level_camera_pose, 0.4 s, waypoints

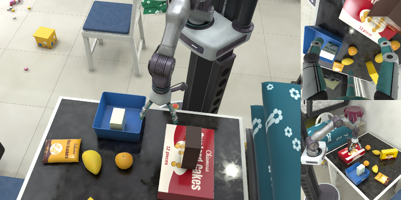R 47 873 654, 0 100 0, -12 0 -99, 119, tips 0 -68 123, 59 34 123, -60 34 123. Camera 1141, 1 78 63, 100 -2 0
R512718414500600500488500401119t500500500i500500500m500500500

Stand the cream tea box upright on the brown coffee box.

R480739433500600500487500401119t500500501m499500500
